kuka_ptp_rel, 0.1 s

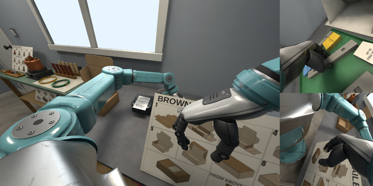R joints 111 3 -64 99 110 -93 1, 337 62 1037, -7 -28 -96, -25 93 -26, 40, tips 15 20 125, 21 74 126, 4 75 125. L joints 100 49 -95 78 116 -54 -48, 606 238 822, 0 0 -100, -39 92 0, 19, tips 14 -29 124, 23 -62 126, 4 -64 125. Torso joints 182. Base. Head 51 35. Camera 179 69 1251, 51 64 -58, 78 -62 0

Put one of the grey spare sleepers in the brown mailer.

R: PTP_REL {A1 0.07, A2 -0.06, A3 0.02, A4 -0.15, A5 0.03, A6 -0.06, A7 -0.06}
R: GRIP(39.7)
L: PTP_REL {A1 2.97, A2 0.24, A3 -0.95, A4 0.40, A5 1.15, A6 -1.46, A7 0.87}
L: GRIP(4.2)
